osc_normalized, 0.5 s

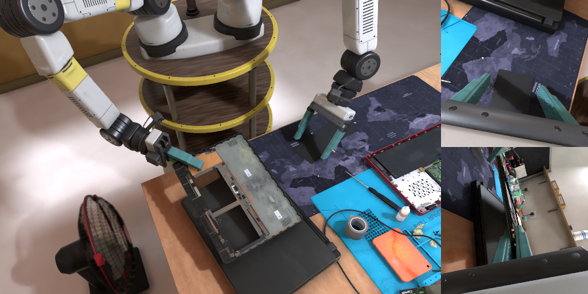R 587 -112 102, 63 76 -14, 16 5 99, 8. L 549 228 30, 24 -50 -83, -90 -44 0, 93. Camera 1109 -110 781, -64 8 -76, 22 97 -8

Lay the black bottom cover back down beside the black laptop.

[0.000, -0.005, -0.108, 0.000, 0.000, 0.000, 0.99, -0.065, 0.132, 0.470, 0.000, 0.000, 0.000, -0.69]
